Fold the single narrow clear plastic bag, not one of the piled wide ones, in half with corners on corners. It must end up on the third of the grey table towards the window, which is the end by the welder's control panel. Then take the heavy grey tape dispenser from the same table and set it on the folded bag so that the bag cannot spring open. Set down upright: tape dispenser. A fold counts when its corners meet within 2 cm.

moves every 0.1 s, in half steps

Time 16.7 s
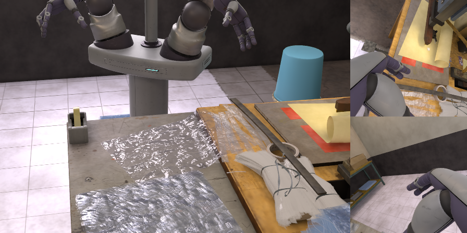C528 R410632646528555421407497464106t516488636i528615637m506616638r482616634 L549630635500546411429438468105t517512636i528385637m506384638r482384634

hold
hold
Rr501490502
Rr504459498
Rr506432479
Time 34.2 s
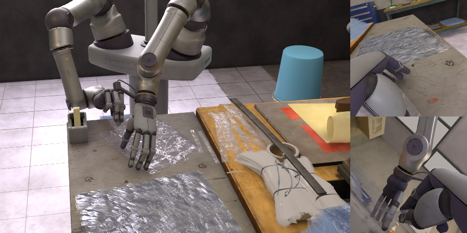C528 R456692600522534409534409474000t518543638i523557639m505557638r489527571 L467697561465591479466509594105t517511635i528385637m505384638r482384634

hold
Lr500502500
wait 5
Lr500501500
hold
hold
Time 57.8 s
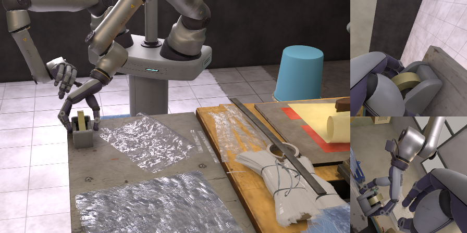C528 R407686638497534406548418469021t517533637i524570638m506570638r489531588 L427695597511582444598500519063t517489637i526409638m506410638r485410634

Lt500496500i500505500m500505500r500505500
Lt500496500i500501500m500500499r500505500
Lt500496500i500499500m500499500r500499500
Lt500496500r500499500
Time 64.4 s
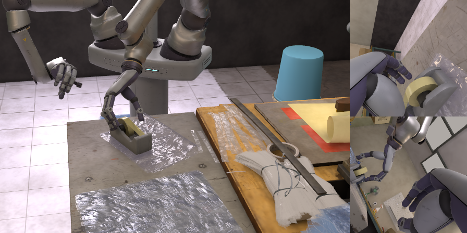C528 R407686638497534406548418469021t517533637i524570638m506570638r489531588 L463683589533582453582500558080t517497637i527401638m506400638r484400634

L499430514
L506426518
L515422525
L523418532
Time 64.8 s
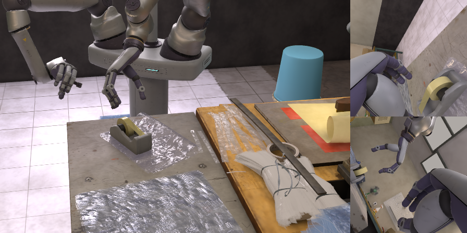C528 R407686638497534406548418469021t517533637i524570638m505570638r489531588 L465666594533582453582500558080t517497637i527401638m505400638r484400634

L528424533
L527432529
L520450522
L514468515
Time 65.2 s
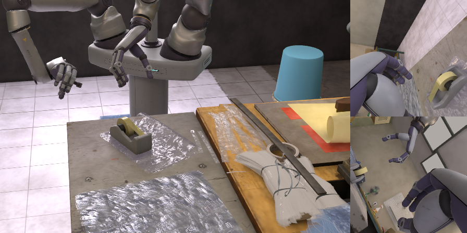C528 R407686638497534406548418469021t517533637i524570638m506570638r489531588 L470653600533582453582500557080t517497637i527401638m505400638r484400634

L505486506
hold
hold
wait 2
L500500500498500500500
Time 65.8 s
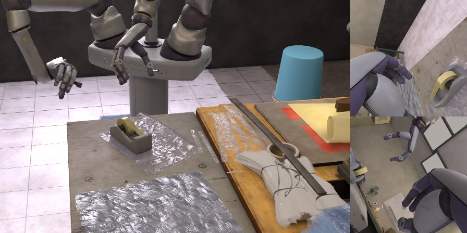C528 R407686638497534406548418469021t517533637i524570638m506570638r489531588 L470652601533582454582499558080t517497637i527401638m505400638r484400634

L500500498
hold
hold
hold
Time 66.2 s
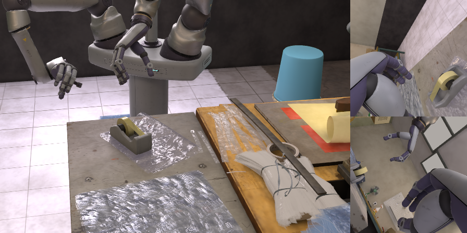C528 R407686638497534406548418469021t517533637i524570638m506570638r489531588 L470652600533582453582500558080t517497637i527401638m505400638r484400634

hold
hold
hold
hold
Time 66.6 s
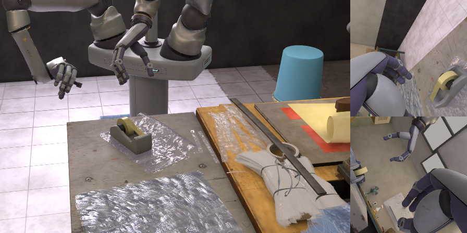C528 R407686638497534406548418469021t517533637i524570638m506570638r489531588 L470652600533582453582500558080t517497637i527401638m505400638r484400634

hold
hold
hold
hold
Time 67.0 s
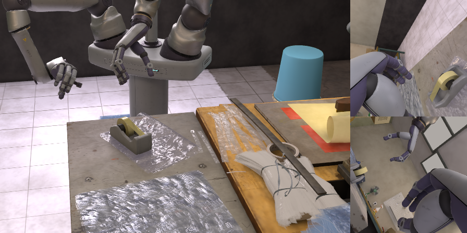C528 R407686638497534406548418469021t517533637i524570638m506570638r489531588 L470652600533582453582500558080t517497637i527401638m506400638r484400634

done
